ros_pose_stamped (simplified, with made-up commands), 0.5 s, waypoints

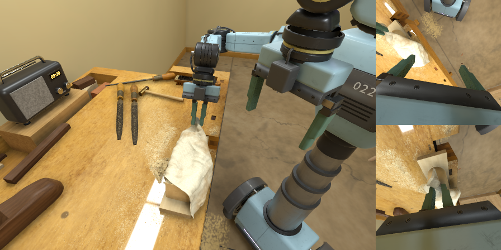R 405 -271 111, 30 30 -90, -70 72 1, 16. L 414 -16 299, 0 0 -100, 0 100 0, 110. Camera 692 128 517, -40 -64 -65, -85 52 2
right_pose: {position: {x: 0.4047, y: -0.2706, z: 0.1109}, orientation: {x: -0.367, y: 0.904, z: 0.086, w: 0.202}}
right_gripper: {position: 0.0162}
left_pose: {position: {x: 0.4140, y: -0.0163, z: 0.2993}, orientation: {x: 0.000, y: -1.000, z: 0.000, w: 0.000}}
left_gripper: {position: 0.1100}

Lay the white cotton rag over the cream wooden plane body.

right_pose: {position: {x: 0.3964, y: -0.2790, z: 0.1279}, orientation: {x: -0.367, y: 0.904, z: 0.086, w: 0.202}}
right_gripper: {position: 0.0536}
left_pose: {position: {x: 0.4142, y: -0.0163, z: 0.2994}, orientation: {x: 0.000, y: -1.000, z: 0.000, w: 0.000}}
